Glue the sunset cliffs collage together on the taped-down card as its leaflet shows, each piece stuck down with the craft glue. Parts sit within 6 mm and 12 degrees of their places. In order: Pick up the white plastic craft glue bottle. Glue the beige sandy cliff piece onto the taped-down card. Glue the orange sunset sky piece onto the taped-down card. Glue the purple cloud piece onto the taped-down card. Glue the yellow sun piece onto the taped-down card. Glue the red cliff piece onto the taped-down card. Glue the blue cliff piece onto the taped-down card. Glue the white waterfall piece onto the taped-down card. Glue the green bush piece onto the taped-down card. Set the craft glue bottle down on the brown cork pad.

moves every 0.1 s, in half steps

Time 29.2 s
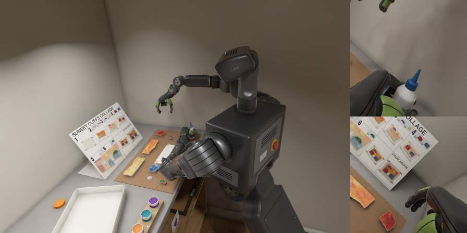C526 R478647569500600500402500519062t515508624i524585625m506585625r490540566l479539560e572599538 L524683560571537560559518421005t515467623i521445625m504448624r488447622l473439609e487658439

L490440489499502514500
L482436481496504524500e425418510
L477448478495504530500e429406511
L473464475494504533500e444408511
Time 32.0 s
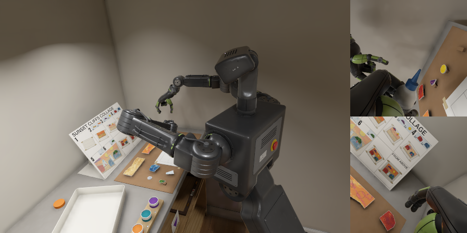C526 R478647569500600500402500519062t515508624i524585625m506585625r490540566l479539560e573599538 L481668528457579543464529411005t515467623i521445625m504448624r488447622l473440609e456594432

L473514475496516532500e489508487
L474516473496516532500e484518482
L472518472496514532500e483522479
L472520472496516532500e484522480
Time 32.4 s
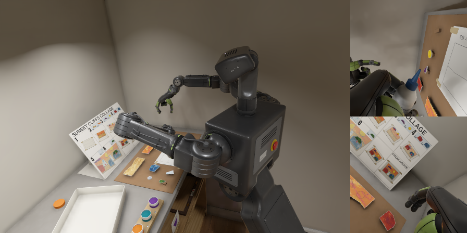C526 R478647569500600500402500519062t515508624i524585625m506585625r490540566l479539560e573599538 L473672522442566547447513416005t515467623i521445625m504448624r488447622l473440609e453596428

L471518474496516532500e483524477
L471518474496516532500e483528477
L471518474496516532500e483526475
L471520474496516532500e487526478
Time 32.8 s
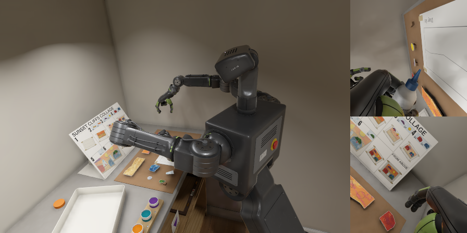C526 R478647569500600500402500519062t515508624i524585625m506585625r490540566l479539560e573598538 L467675518435554553436499423005t515467623i521445625m504448624r488447622l473440609e449601422

L475518477495514528500e487526476
L478512480496510524500e489522479
L487506486499506514500e495518488
R500496498
